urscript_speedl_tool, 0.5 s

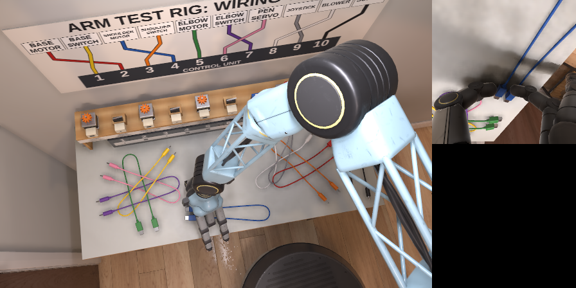R -51 1144 141, -14 97 -18, 47 -10 -88, 24, tips 0 -26 157, 30 122 159, 0 21 158, -30 123 158. Base. Camera 1157, 0 96 30, 100 0 0

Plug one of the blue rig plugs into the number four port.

speedl(in_tool([0.002, 0.000, 0.012, -0.01, 0.00, -0.02]), a=5)
rq_move(220)
set_thumb([0.000, 0.004, 0.002])
set_index([0.000, 0.005, -0.004])
set_middle([0.000, -0.003, 0.004])
set_ring([0.000, 0.006, -0.005])
set_base([0.000, 0.000, 0.000])
